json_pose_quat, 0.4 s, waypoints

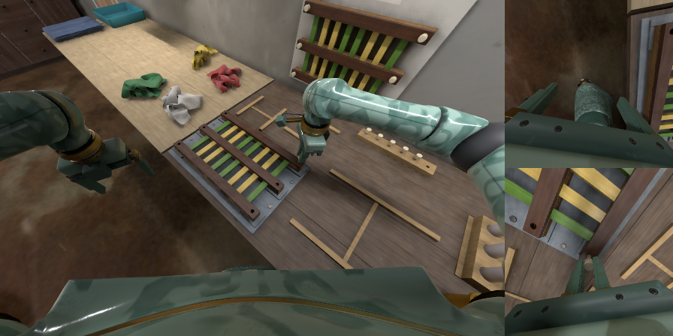R 471 -171 85, 1 -1 -100, 100 0 1, 16. L 376 323 128, 0 0 -100, 39 -92 0, 110. Base. Camera 153 -2 518, 54 -2 -84, -3 -100 0
{"right": {"position": [0.471, -0.171, 0.085], "rotation": [0.005, 0.708, 0.706, 0.001], "gripper": 0.016}, "left": {"position": [0.376, 0.323, 0.128], "rotation": [0.001, -0.980, -0.200, -0.001], "gripper": 0.110}, "base": [0.000, 0.000, 0.000]}

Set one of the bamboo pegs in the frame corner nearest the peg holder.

{"right": {"position": [0.472, -0.171, 0.080], "gripper": 0.000}}
